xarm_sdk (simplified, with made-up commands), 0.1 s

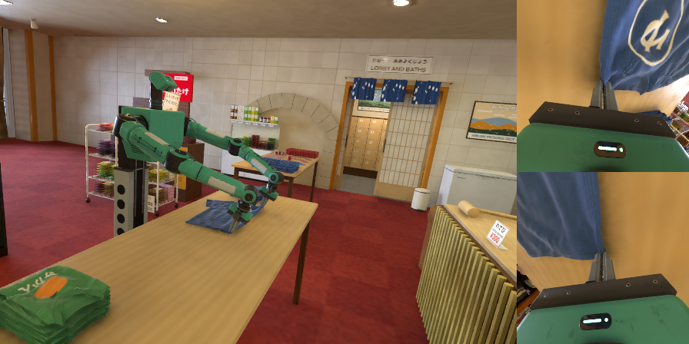R 716 -215 27, -35 0 -94, 94 -1 -35, 3. L 718 213 30, -36 0 -93, -93 1 36, 4. Base. Camera 1246 -1415 593, -33 92 -20, 93 35 10
right.set_servo_cartesian([716.2, -215.3, 27.0, -159.3, 0.1, 89.3])
right.set_gripper_position(25)
left.set_servo_cartesian([717.5, 212.5, 29.7, 159.2, -0.5, -90.6])
left.set_gripper_position(29)
base.move(0.0, 0.0, 0.0)

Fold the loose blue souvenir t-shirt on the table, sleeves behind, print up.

right.set_servo_cartesian([716.3, -215.8, 27.5, -159.2, 0.1, 89.3])
right.set_gripper_position(141)
left.set_servo_cartesian([716.9, 213.0, 29.1, 159.1, -0.4, -90.6])
left.set_gripper_position(145)
base.move(0.1, 0.1, 0.0)
